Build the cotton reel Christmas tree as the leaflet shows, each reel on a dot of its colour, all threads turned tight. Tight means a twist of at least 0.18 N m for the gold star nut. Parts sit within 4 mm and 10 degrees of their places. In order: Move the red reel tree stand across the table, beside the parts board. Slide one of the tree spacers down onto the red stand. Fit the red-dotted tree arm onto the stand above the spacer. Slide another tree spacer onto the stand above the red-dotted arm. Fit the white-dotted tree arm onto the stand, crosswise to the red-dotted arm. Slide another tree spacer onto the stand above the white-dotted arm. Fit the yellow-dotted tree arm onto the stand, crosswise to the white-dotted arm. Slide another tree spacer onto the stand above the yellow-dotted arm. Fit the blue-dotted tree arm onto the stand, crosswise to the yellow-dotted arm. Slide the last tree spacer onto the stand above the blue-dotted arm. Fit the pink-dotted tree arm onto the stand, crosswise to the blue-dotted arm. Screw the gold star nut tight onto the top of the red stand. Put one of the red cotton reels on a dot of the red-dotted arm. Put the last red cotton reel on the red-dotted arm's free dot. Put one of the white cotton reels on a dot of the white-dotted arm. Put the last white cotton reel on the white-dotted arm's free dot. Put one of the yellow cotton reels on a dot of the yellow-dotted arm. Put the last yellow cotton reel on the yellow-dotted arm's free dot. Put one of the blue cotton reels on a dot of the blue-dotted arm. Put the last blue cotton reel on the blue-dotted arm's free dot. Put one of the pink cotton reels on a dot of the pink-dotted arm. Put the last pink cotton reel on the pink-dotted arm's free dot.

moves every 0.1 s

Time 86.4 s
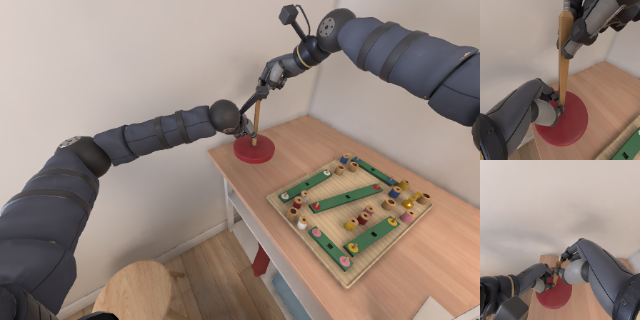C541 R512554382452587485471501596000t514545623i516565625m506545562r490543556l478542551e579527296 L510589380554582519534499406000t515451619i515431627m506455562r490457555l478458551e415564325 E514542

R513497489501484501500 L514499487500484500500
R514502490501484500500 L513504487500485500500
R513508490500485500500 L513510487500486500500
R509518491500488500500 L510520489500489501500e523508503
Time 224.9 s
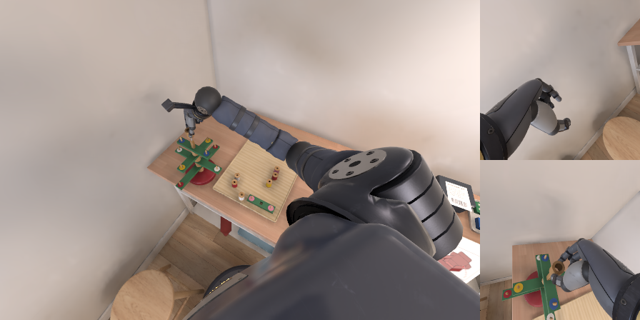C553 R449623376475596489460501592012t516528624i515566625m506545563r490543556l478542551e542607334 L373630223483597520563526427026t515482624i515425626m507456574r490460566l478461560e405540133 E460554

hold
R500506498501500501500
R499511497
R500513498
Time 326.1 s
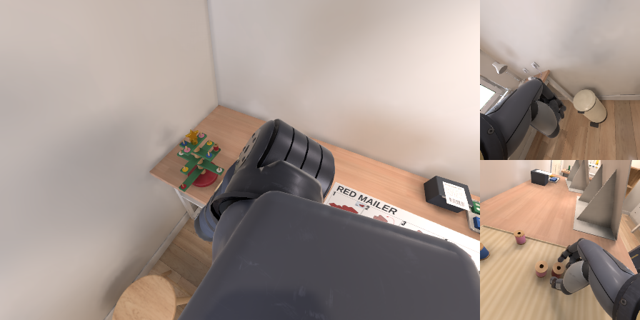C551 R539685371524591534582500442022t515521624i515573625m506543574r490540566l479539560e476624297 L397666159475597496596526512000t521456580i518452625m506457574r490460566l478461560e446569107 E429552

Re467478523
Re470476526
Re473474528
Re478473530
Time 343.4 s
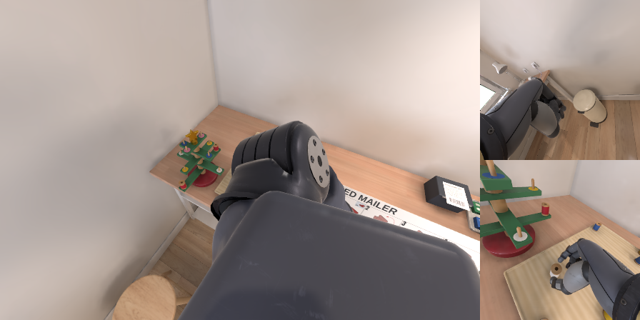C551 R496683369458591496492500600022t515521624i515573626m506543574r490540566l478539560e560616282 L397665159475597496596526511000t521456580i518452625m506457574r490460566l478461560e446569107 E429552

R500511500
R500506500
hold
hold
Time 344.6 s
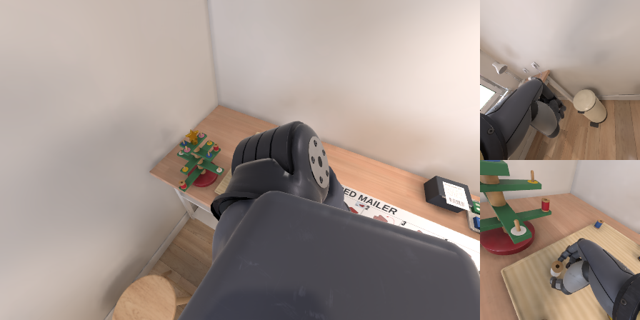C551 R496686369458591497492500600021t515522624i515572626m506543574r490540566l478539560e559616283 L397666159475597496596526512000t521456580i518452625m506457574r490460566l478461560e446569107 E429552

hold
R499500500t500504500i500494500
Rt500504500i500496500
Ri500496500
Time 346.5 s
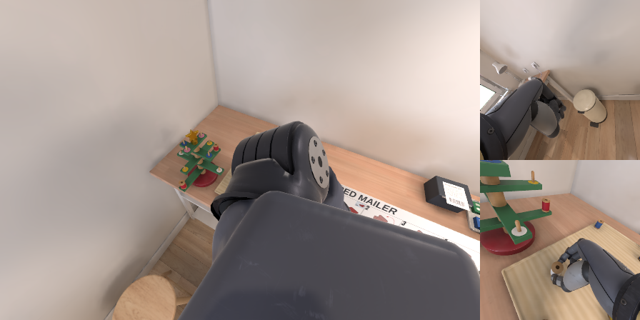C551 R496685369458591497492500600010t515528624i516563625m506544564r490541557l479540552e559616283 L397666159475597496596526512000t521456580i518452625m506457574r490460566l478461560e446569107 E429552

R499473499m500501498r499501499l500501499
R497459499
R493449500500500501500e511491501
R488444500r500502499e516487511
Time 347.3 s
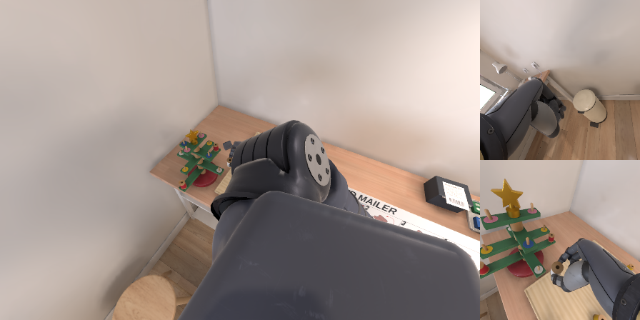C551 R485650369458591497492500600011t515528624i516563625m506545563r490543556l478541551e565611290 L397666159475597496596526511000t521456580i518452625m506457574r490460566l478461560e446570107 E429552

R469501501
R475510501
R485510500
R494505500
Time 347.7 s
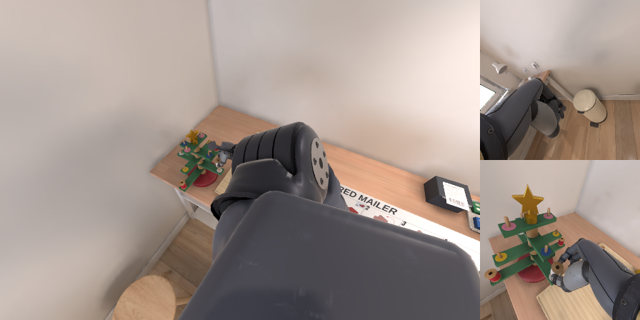C551 R474652370458591497492500600011t515528624i516563625m506545563r490543556l478541551e558618294 L397666159475597496596525511000t521456580i518452625m506457574r490460566l478461560e446569107 E429552

hold
hold
hold
hold
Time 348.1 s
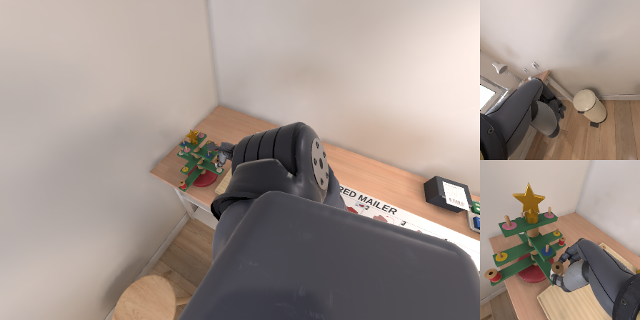C551 R474653370458591497492500600011t515528624i516563625m506545563r490543556l478541551e557618294 L397666159475597496596526512000t521456580i518452625m506457574r490460566l478461560e446570107 E429552

hold
hold
R501501500
R501504501e503498503
R500505501e504497505
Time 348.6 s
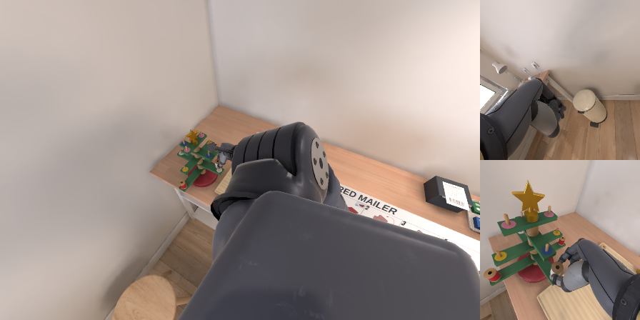C551 R474653370458591496492500600011t515528624i516563625m506545563r490543556l478541551e558617294 L397666159475597496596526512000t521456580i518452625m506457574r490460566l478461560e446570107 E429552

R500505501e504497504
R500506500e504497504
R500506500e503497504
R500505500e502498502
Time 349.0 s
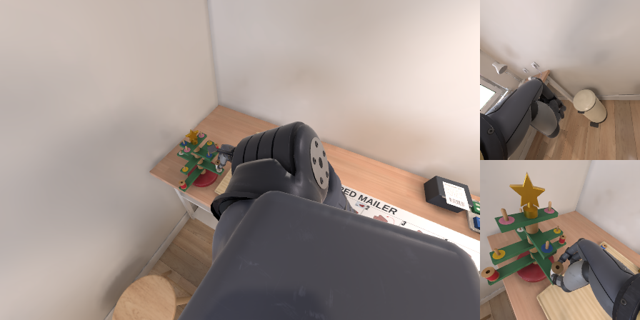C551 R474656370458591497492500600011t515528624i516563625m506545563r490543556l478541551e559616296 L397665159475597496596526512000t521456580i518452625m506457574r490460566l478461560e446569107 E429552

R500505500
R500506500
R500506499
R500505499
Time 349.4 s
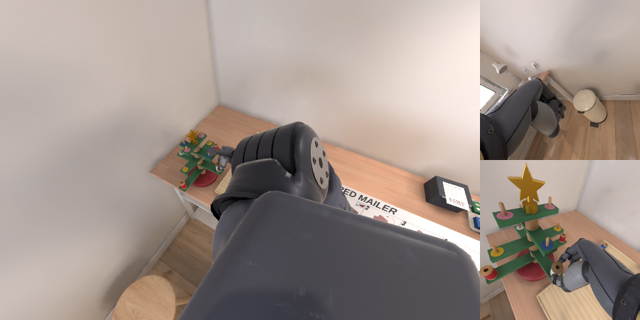C551 R474659370458591496492500600011t515528624i516563625m506545563r490543556l478541551e559616295 L397666159475597496596526511000t521456580i518452625m506457574r490460566l478461560e446569107 E429552

R500505499
R500506499
R500505499
R500503500
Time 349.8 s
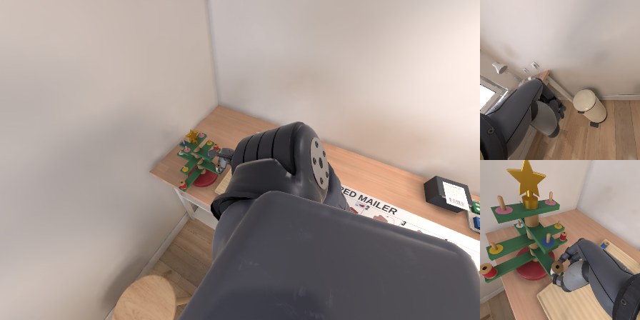C551 R474661369458591497492500600011t515529624i516564625m506545563r490543556l478541551e559617294 L397666159475597496596526511000t521456580i518452625m506457574r490460566l478461560e446569107 E429552

hold
hold
Ri501490497
Rt500505499i500495499
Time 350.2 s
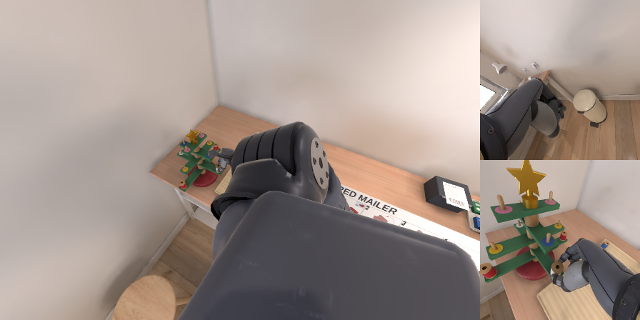C551 R474661369458591497492500600011t515529624i515564625m506545563r490543556l478541551e559617294 L397666159475597496596526512000t521456580i518452625m506457574r490460566l478461560e446569107 E429552

Rt500499500i500501500
R500499500t500498500i500502500
Rt500497500i500503500
Rt500496500i500503500
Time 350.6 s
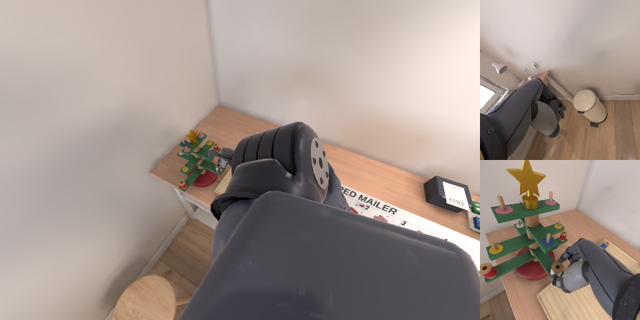C551 R474661369458591497492500600015t515526624i515567625m506545563r490543556l478541551e559617295 L397666159475597496596526512000t521456580i518452625m506457574r490460566l478461560e446569107 E429552

Rt500495500i500504500m500499503r500498502l500499501
Ri500504500m500499506r500499504l500499503
Rr500497505l501497504
Ri500502500m500500506r500499506l501499505
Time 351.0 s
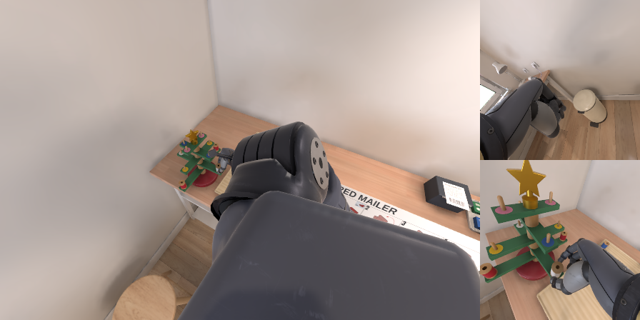C551 R474661369458591497492500600021t515522624i515571625m506544568r490540560l478539554e559617295 L397666159475597496596526512000t521456580i518452625m506457574r490460566l478461560e446569107 E429552

Rm500500506r500500504
R500496500m500500505r500500504l500500503
R500490500m500500502
R502484499500500499500m500500502r500500502l500500502
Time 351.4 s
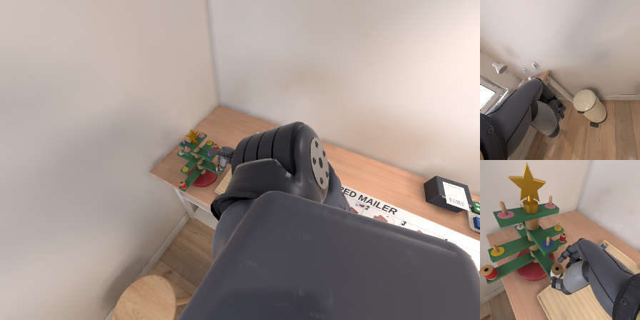C551 R474659369458591497492500600021t515522624i515572625m506543573r490540565l478539558e559616295 L397666159475597496596526511000t521456580i518452625m506457574r490460566l478461560e446569107 E429552

R504479498500499497500m500500501
R509479495500497492500r500500501
R516484490501495487500
R521494485502493484500
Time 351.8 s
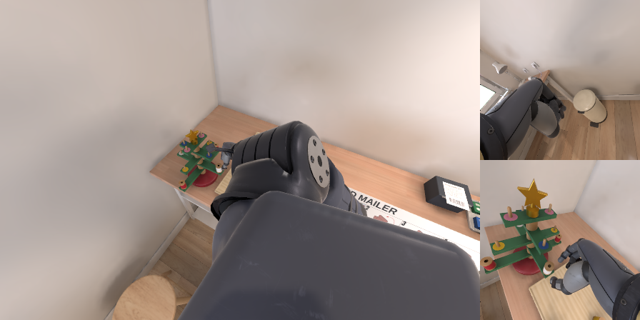C551 R479650367469595496488500599021t515522624i515572625m506543574r490540566l478539559e563613298 L397666159475597496596526511000t521456580i518452625m506457574r490460566l478461560e446569107 E429552

R522506482502493483500
R521517477503493482500e513489494
R520526471504492481500
R515530467504491480500
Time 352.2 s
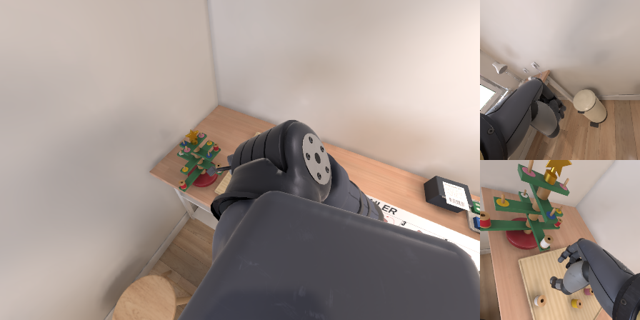C551 R490659355500600500475500597021t515522624i515572625m506543574r490540566l478539559e569608295 L397666159475597496596526511000t521456580i518452625m506457574r490460566l478461560e446569107 E429552

R509530465505491478500
R504530466507491477500
R502531467508491478500e489510495
R501528473506492482500e492507505
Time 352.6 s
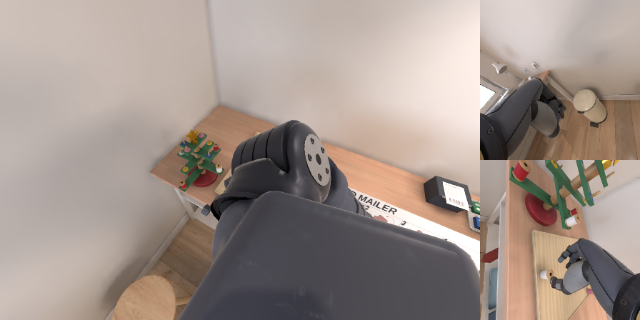C551 R494672341532594513462500592021t515521624i515572625m506543574r490540566l478539559e566612290 L397666159475597496596526512000t521456580i518452625m506457574r490460566l478461560e446570107 E429552

R501523483504495488500e493506506
R501515491503497494500e495504502
R500506497
hold
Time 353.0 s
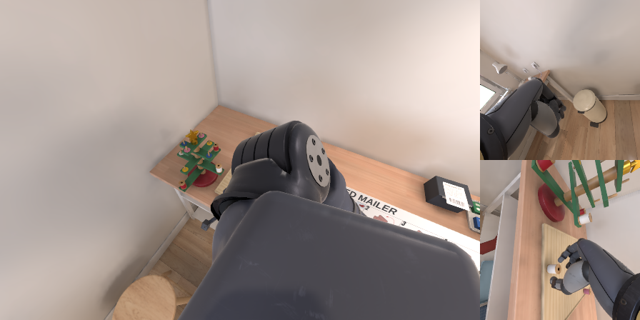C551 R494677337539590518458500591021t515521624i515572625m506543574r490540566l478539559e563613291 L397666159475597496596526511000t521456580i518452625m506457574r490460566l478461560e446570107 E429552

hold
hold
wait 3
R501501501
R506504507
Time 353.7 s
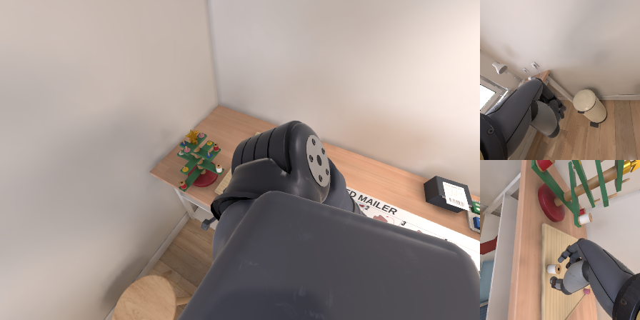C551 R494677337538591518458500591021t515521624i515572625m506543574r490540566l478539559e563613291 L397666159475597496596526512000t521456580i518452625m506457574r490460566l478461560e446570107 E429552

R511508514
R513511517499501500500
R512513516
R507514510
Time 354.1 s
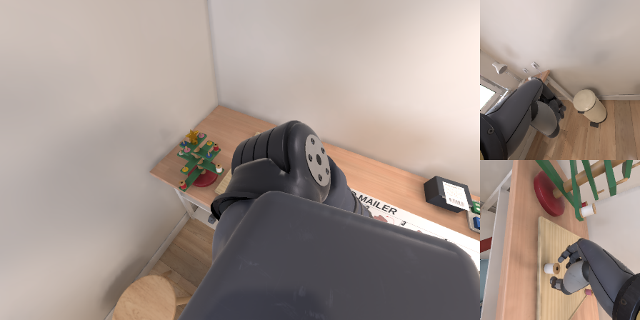C551 R499682344539591516459501591021t515522624i515572625m506543574r490540566l478539559e565611294 L397666159475597496596526511000t521456580i518452625m506457574r490460566l478461560e446570107 E429552

R503514504
R500508501
hold
hold
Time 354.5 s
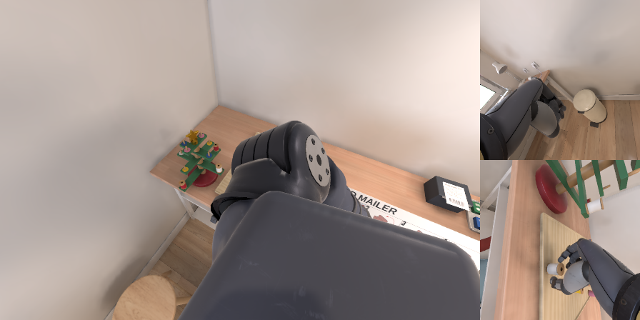C551 R500686345539591517459501591021t515521624i515572625m506543574r490540566l478539559e564612294 L397666159475597496596526512000t521456580i518452625m506457574r490460566l478461560e446570107 E429552

hold
Rt500504500i500496500
R500500499
R499500499t500504500
Rt500504500i500496500
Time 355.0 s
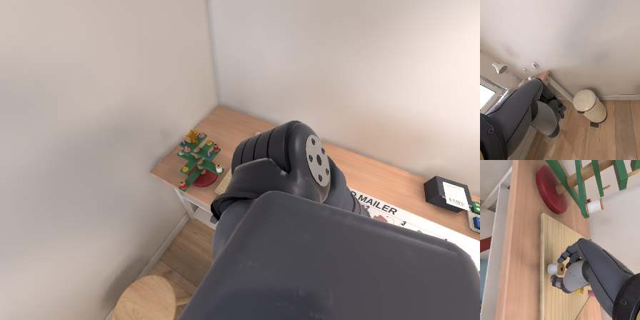C551 R500686345539591517459501591015t515526624i515569625m506543574r490540566l478539559e564612294 L397666159475597496596526512000t521456580i518452625m506457574r490460566l478461560e446570107 E429552

Ri500496500
Rt500503500i500496500
Rt500503500i500496500
Rt499500500i500499500
Rt500504499i500495499m500500499r500500499
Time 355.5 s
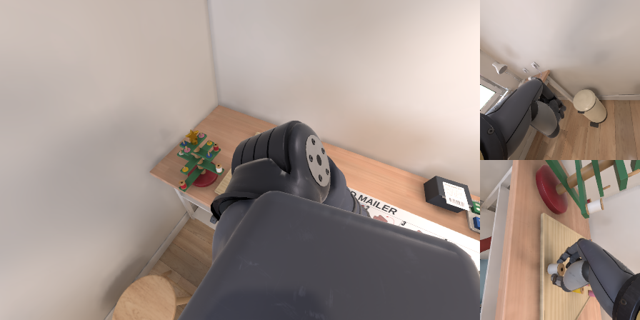C551 R500686345539591517459501591012t515528624i515566626m506543574r490540566l478539559e564612294 L397666159475597496596526512000t521456580i518452625m506457574r490460566l478461560e446570107 E429552

Rt501509497i501491497m500500497r500500497l501500497
Rt502512497i502489497
Rm500500497r500500497
Ri501489497m500500497r500500497l501501498
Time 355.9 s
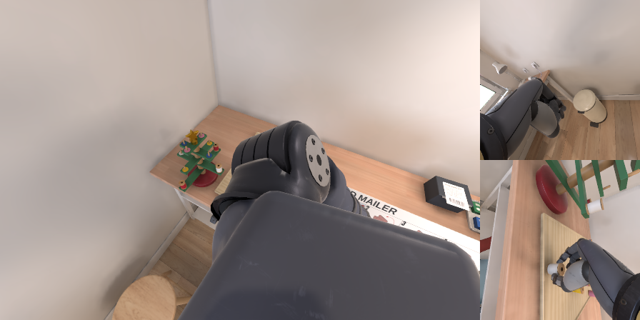C551 R500686345539591517459501591010t515529624i516564625m506543571r490540563l479539557e564612294 L397666159475597496596526512000t521456580i518452625m506457574r490460566l478461560e446570107 E429552

Rt501511497m500500497l501501498
Rm500500497r500500497l500500498
Rm500500497r500500497l500500498
hold
Rm500500497r500501497l500501498
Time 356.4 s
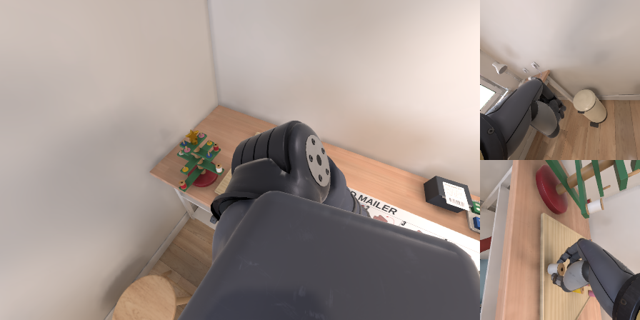C551 R500686345539591517459501591010t515529624i515564625m506543566r490540558l479540553e564612294 L397666159475597496596526512000t521456580i518452625m506457574r490460566l478461560e446570107 E429552

hold
hold
R500496501i502489497m500501498r499501499l500501499
R500489501
R498481507e503496508
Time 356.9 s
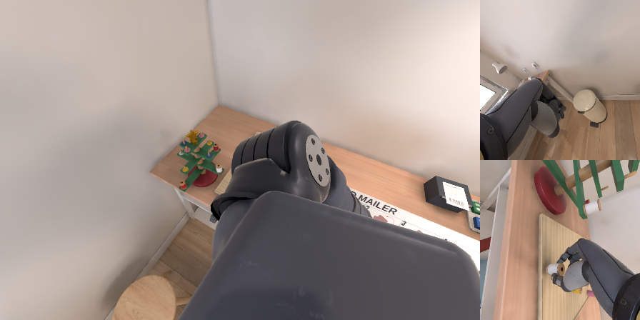C551 R500684345539591517459501591010t515529624i515564625m507544563r490541557l478541551e565612294 L397666159475597496596526511000t521456580i518452625m506457574r490460566l478461560e446570107 E429552

R494474517t500511497r500502499e500498516
R490469529500501500500e495501523
R487464539500502500500e490503530
R485461545500503500500e486503534
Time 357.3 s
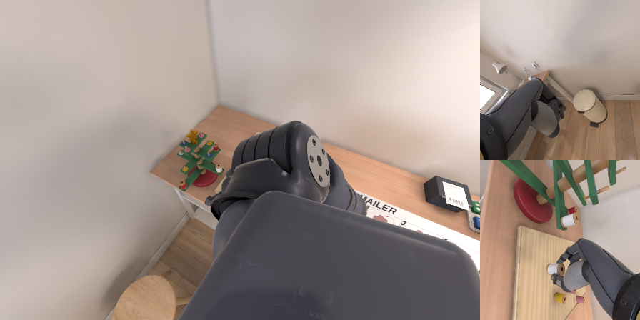C551 R496670357539591516461501592010t515529624i516564625m507544563r490543556l478542551e563611304 L397666159475597496596526512000t521456580i518452625m506457574r490460566l478461560e446569107 E429552

R485460546500503500500e483503536
R487460546500503500500e481501536
R489460546501504499500e480499537
R488461545501505500500e477497537
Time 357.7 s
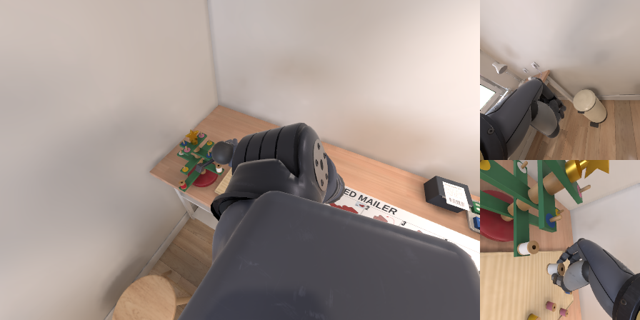C551 R490655375540591514465501594010t515529624i516564625m507544563r490543556l478542551e555612320 L397666159475597496596526511000t521456580i518452625m506457574r490460566l478461560e446569107 E429552

R486462544500505500500
R478466543500506500500
R468473540501506500500
R458479537501505500500
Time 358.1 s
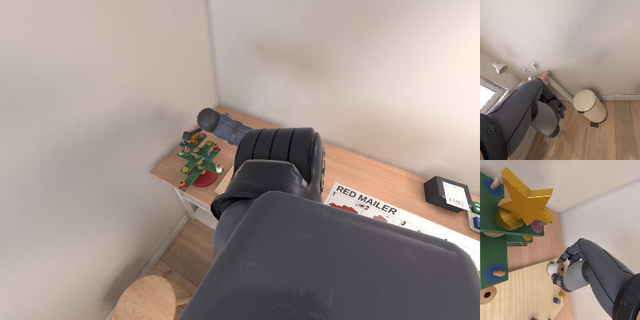C551 R479638396541591511474500597010t515529624i516564625m507544563r490543556l478542551e539611337 L397666159475597496596526511000t521456580i518452625m506457574r490460566l478461560e446570107 E429552

R452483534501504500500
R448485530501504500500
R446486527501504500500
R444487522500504501500t502511498m500501500
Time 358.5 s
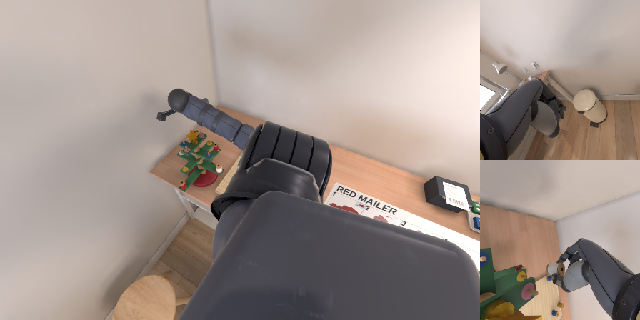C551 R460632408542590508480500598010t515529624i516564625m507544563r490543556l478542551e512606349 L397666159475597496596526511000t521456580i518452625m506457574r490460566l478461560e446570107 E429552

R441489516500504501500
R445490507501504501500
R454491495502503501500
R465496482501503501500
